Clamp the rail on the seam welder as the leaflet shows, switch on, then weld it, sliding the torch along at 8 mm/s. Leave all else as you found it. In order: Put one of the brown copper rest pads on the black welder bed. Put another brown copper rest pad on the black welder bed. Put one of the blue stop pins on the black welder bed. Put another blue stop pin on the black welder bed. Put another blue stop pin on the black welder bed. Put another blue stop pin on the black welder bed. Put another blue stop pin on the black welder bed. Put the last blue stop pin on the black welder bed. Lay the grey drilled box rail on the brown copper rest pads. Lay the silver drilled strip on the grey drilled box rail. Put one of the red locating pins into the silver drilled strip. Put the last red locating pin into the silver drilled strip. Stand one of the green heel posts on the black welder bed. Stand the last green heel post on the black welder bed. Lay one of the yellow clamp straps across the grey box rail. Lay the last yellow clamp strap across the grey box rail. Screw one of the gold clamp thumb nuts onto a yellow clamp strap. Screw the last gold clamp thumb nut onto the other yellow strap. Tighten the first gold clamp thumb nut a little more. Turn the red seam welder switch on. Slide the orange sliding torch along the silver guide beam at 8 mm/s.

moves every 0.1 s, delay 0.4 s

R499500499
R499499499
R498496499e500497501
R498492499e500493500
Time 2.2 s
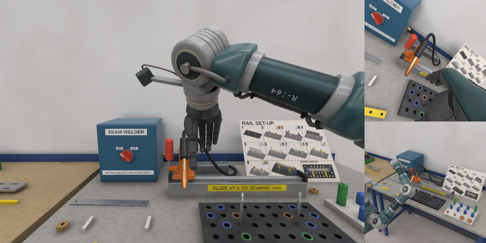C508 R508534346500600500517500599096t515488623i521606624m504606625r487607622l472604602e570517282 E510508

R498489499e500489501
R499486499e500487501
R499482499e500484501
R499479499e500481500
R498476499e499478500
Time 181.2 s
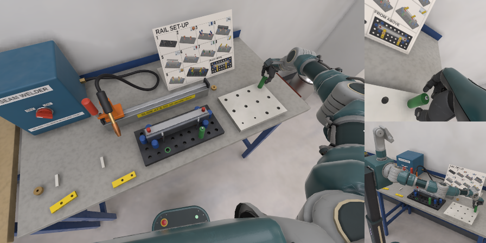C559 R602654404500600500494500600022t515521624i515573626m506544574r490540566l479539560e593578303 E491559

Rt500504500i500494500
Rt500504500i500494500
Rt500504500i500493500
Rt500504500i500499499
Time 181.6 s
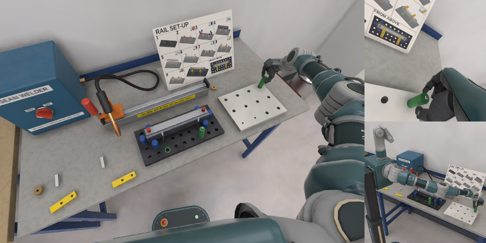C559 R602655404500600500494500600017t515525624i515568626m506544574r490540566l479539560e592578303 E491559

R498499497t500507498i501490497m500500499l500500499
Rt501515495i503482493m500500497r500500497l500500497
Rt502522492i504475490
Ri504477491m500500497r500500497l501500497
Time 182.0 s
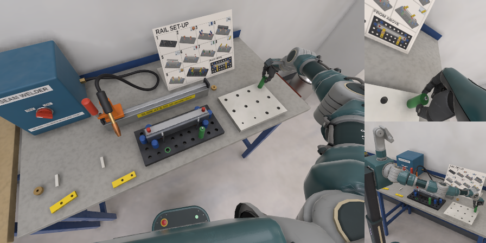C559 R603655404500600500494500600011t515528625i515564626m506544574r490540566l479539560e592578303 E491559

Rm500500497r500500497l501501498
Rm500500497l501501498
Rm500500497r500500497l500500498
R498496497
R498490497m500500497r500501497l500500498
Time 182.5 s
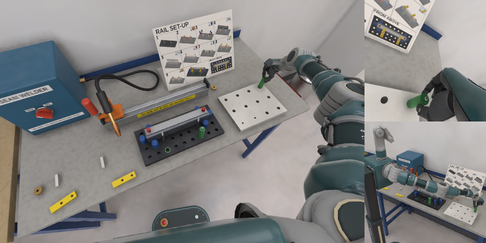C559 R602655404500600500494500600009t515529624i515562625m506544571r490540563l479539556e592579303 E491559

R499482497501501500500
R499471498m500500497r500501498l500501498e511483497
R498462497
R498451498m500501498r500501499l500501499
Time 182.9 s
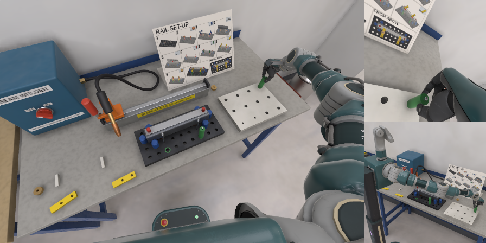C559 R602655404500600500494500600009t515529624i515562625m506544568r490540559l479540554e592578303 E491559

R496445496500499500500
R490444491500494500500
R481450485499489500500m500500499r499501499
R474465480499484500500
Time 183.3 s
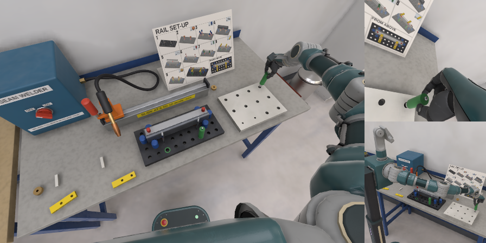C559 R602646404500600500494500600009t515529624i515562625m506544564r490541557l478541552e597572301 E491559

R468479477500481500500
R467492475500480501500e510497488
R467496475500480501500
R467499475499480500500
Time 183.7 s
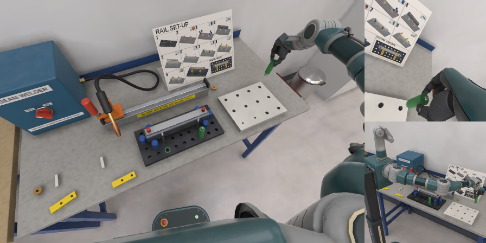C559 R599626401500600500487500599010t515529624i515562625m507545563r490542556l478541551e604563295 E491559

R466499475500480500500
R466499475500480500500
R466498475500480501500
R467498476499480501500
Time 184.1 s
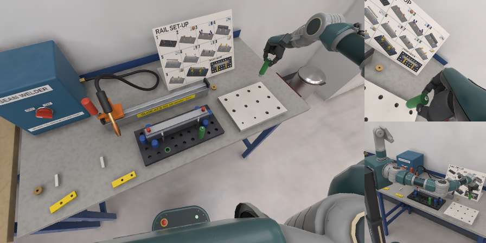C559 R587620392500600500462500593010t515529624i515562625m507545562r489543556l478541551e609560289 E491559

R467499475499480500500
R467499475500480500500
R467498475500480500500e499500502
R468499475500480500500e498498504
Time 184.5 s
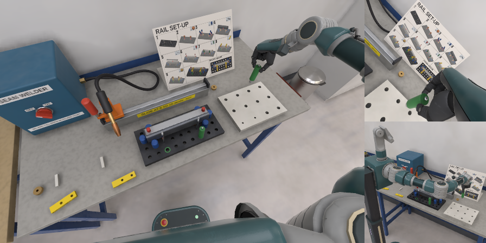C559 R574620383500600501438500579010t515529624i515562625m507545562r489543556l478541551e611561286 E491559

R466498476499480500500e497501504
R466499476499480501500e496502506
R467499475499480500500e496505505
R468498475500480500500e495504507
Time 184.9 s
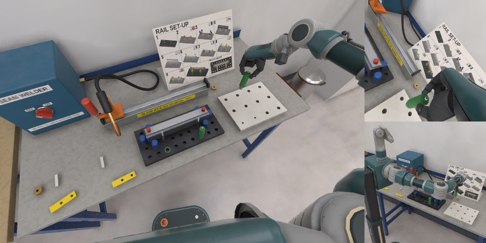C559 R562620374500600501419500559010t515529624i515562625m507545562r489543556l478541551e612562285 E491559

R467498475500480500500e494504508
R467499475500480500500e493502510
R467499475500480500500
R467499476500480500500
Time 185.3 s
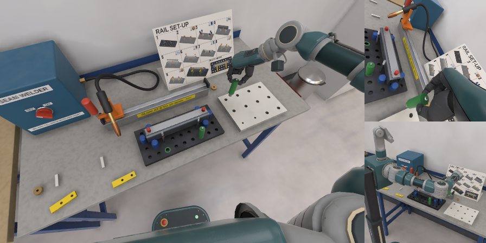C559 R549621364500600500406500534010t515529624i515562625m507545562r489543556l478541551e611562287 E491559

R467498476500480500500
R467499476499480500500
R467499475499480500500
R467499475500480500500
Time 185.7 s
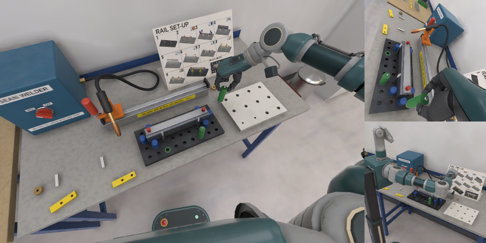C559 R536621355500600500400500507010t515529624i515562625m507545562r489543556l478541551e608563290 E491559

R467498475500480500500e484501517
R467498475500481500500
R467498475500481500500
R467499475500480500500
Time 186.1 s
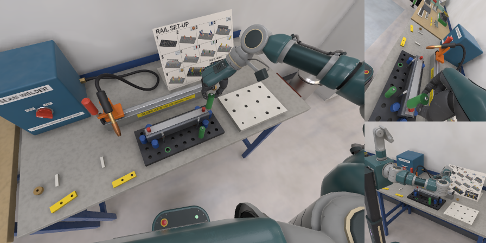C559 R524620346500600500402500479010t515529624i515562625m507545562r489543556l478541551e604565296 E491559

R468499476499480500500
R467499476499480500500
R467499475500480500500e472504519
R467499475500480500500e470502519
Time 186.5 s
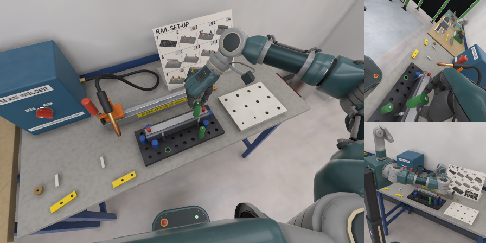C559 R511620336500600501411500454010t515529624i515562625m507545562r489543556l478541551e597566303 E491559

R468501475500480500500e468503518
R468508476500481500500e466509516
R470518477500482500500e467512513
R477531483500487500500e472517508
